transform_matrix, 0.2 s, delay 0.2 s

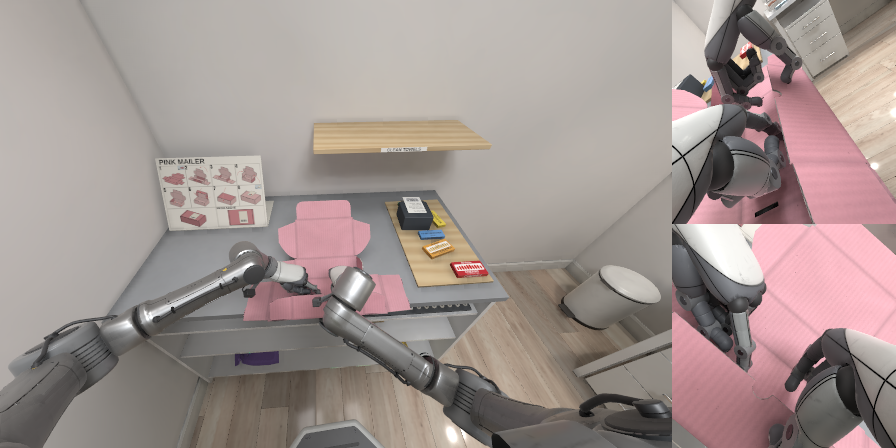R 505 -58 39, -1 0 -100, 100 7 -1, 23, tips 15 24 122, 17 79 124, 7 47 80, -11 43 71. L 538 66 7, 0 -6 -100, -5 100 -6, 0, tips 27 -85 102, 30 -118 131, 5 -44 70, -11 -41 63. Base. Head -7 42. Camera 136 -9 681, 73 -9 -68, -12 -99 0
right matrix: -0.074 0.997 -0.009 0.505 0.997 0.074 0.000 -0.058 0.001 -0.009 -1.000 0.039; gripper: 0.023; thumb: 0.015 0.024 0.122; index: 0.017 0.079 0.124; middle: 0.007 0.047 0.080; ring: -0.011 0.043 0.071
left matrix: -0.999 -0.053 -0.004 0.538 -0.053 0.997 -0.062 0.066 0.007 -0.061 -0.998 0.007; gripper: 0.000; thumb: 0.027 -0.085 0.102; index: 0.030 -0.118 0.131; middle: 0.005 -0.044 0.070; ring: -0.011 -0.041 0.063
base: 0.000 0.000 0.000
head: -0.120 0.739

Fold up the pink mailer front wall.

right matrix: -0.135 0.991 0.009 0.444 0.991 0.135 -0.001 -0.078 -0.002 0.009 -1.000 0.046; gripper: 0.018; thumb: 0.016 0.029 0.122; middle: 0.007 0.047 0.081; ring: -0.011 0.043 0.072
left matrix: -0.999 -0.044 -0.006 0.535 -0.044 0.999 -0.029 0.068 0.008 -0.029 -1.000 0.000; index: 0.033 -0.107 0.134; middle: 0.005 -0.044 0.069
head: -0.117 0.740
